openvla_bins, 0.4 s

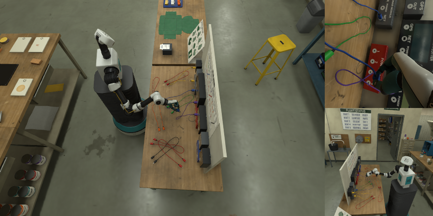R 138 16 1594, 56 77 29, 71 -63 32, 2, tips 15 35 124, 16 60 125, 6 45 63, -10 42 56, -22 42 51. Base. Camera 1562, -5 -47 -88

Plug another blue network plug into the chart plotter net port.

166 53 128 127 90 55 0 128 128 128 128 128 128 128 128 128 128 128 128 128 128 128 128 128 128
